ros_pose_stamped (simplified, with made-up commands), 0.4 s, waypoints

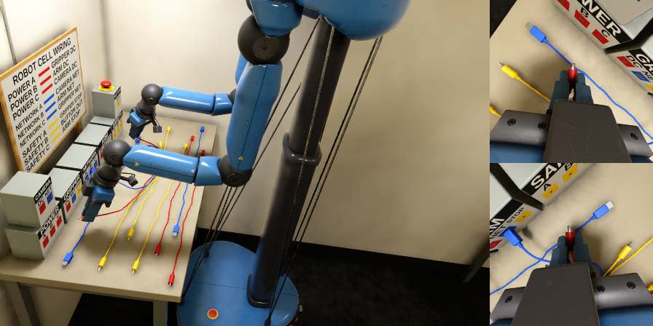R 490 -183 905, 36 -20 -91, -49 -87 0, 12. L 493 274 906, 36 20 -91, 50 -87 0, 12. Base. Camera 123 1029 1711, -5 -81 -58, -99 -4 15
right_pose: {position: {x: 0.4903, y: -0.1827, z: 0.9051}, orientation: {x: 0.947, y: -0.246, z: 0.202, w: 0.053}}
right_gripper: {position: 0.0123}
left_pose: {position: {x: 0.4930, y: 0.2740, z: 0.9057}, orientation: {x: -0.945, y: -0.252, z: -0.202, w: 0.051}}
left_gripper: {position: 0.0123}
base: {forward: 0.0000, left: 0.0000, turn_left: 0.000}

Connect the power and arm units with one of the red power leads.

right_pose: {position: {x: 0.5073, y: -0.0822, z: 0.9002}, orientation: {x: 0.977, y: -0.049, z: 0.208, w: 0.008}}
right_gripper: {position: 0.0000}
left_pose: {position: {x: 0.5122, y: 0.3155, z: 0.8972}, orientation: {x: -0.976, y: -0.048, z: -0.211, w: 0.010}}
left_gripper: {position: 0.0000}
